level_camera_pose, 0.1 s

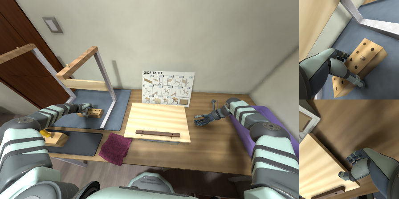R 329 638 372, -95 30 8, 30 95 -3, 40, tips 13 13 104, 18 66 106, 4 65 105, -11 67 102. L -492 673 467, 0 100 1, -9 1 -100, 81, tips 13 10 103, 17 -87 105, 4 -89 105, -10 -89 102. Base. Head 6 48. Camera 719, -1 75 66, 100 1 0
R582659343405530508530595497040t500500500i500500500m500500500r500500500 L377668367500600501491501400081t500500500i500500500m500500500r500500500 B500500500 E500500

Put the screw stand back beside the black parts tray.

Ri500499500 L377671367500600501491501400081t500500501i500499500
